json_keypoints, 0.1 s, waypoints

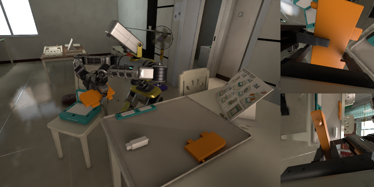R 402 -17 914, 0 86 -52, 0 52 86, 20. L 436 -1 910, 0 -51 -86, 0 86 -51, 109. Base. Camera 909 702 1335, -71 -53 -46, -61 79 2
{"right": {"points": [401.7, -119.5, 975.8, 401.9, -26.8, 897.0, 401.8, -6.5, 930.9]}, "left": {"points": [435.9, 60.3, 1013.2, 435.9, 54.2, 877.0, 435.7, -56.7, 943.3]}, "base": [0.0, 0.0, 0.000]}

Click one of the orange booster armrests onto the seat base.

{"right": {"points": [398.5, -147.2, 946.4, 398.0, -49.4, 876.1, 397.9, -39.1, 893.2]}, "left": {"points": [431.6, 80.5, 1043.4, 432.2, 76.3, 906.9, 431.5, -36.0, 972.3]}}
